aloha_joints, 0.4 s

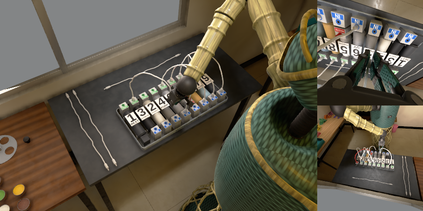R joints 113 42 40 137 -127 -66 125, 552 -197 200, 35 -14 -93, 37 93 0, 13. Torso joints 824. Base. Camera 138 497 1295, 34 -47 -82, -80 -61 2
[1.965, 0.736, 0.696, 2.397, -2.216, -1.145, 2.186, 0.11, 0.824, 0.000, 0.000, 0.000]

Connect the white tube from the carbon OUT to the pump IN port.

[1.832, 0.630, 0.784, 2.402, -2.129, -1.341, 2.675, 0.00, 0.824, 0.000, 0.000, 0.000]
